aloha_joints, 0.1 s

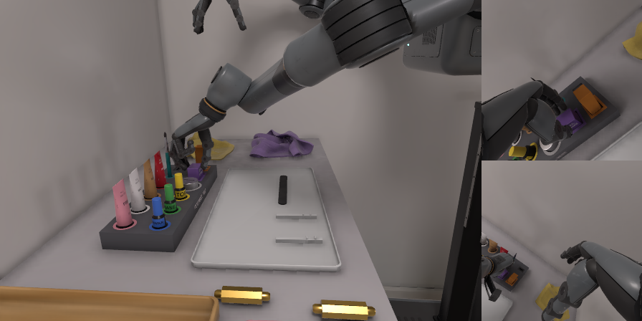R joints 81 53 -47 91 -116 91 -130, 603 -69 1176, 0 0 -100, 100 0 0, 96, tips 17 -13 122, 29 106 123, 6 107 125, -18 107 121. L joints 61 44 -82 91 34 -55 77, 658 83 852, 0 0 -100, -100 4 0, 31, tips 16 -22 124, 26 -71 125, 6 -70 125, -13 -42 58. Torso joints 673. Camera 428 842 1108, 14 -94 -31, -99 -13 -4
[1.068, 0.770, -1.427, 1.581, 0.593, -0.961, 1.348, 0.33, 0.016, -0.022, 0.124, 0.026, -0.071, 0.125, 0.006, -0.070, 0.125, -0.013, -0.042, 0.058, 1.414, 0.925, -0.821, 1.596, -2.026, 1.586, -2.277, 1.00, 0.017, -0.013, 0.122, 0.029, 0.106, 0.123, 0.006, 0.107, 0.125, -0.018, 0.107, 0.121, 0.673]

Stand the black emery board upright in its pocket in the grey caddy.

[1.105, 0.812, -1.404, 1.650, 0.632, -1.013, 1.345, 0.40, 0.017, -0.019, 0.124, 0.026, -0.074, 0.125, 0.006, -0.073, 0.125, -0.013, -0.041, 0.062, 1.413, 0.926, -0.821, 1.597, -2.027, 1.585, -2.276, 1.00, 0.017, -0.013, 0.122, 0.029, 0.106, 0.124, 0.006, 0.107, 0.125, -0.018, 0.107, 0.121, 0.673]
